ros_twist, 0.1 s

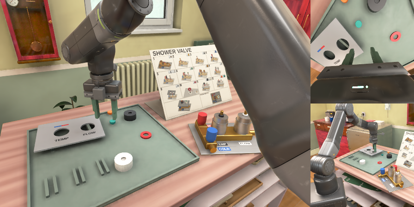R 515 426 90, 0 0 -100, -9 -100 0, 50. Base. Camera -36 252 418, 89 1 -45, 3 -100 3

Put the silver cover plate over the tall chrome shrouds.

twist: {linear: {x: -0.014, y: 0.203, z: -0.026}, angular: {x: 0.04, y: -0.02, z: 0.77}}
gripper: {position: 0.050}
cmd_vel: {linear: {x: 0.000, y: 0.000}, angular: {z: 0.00}}
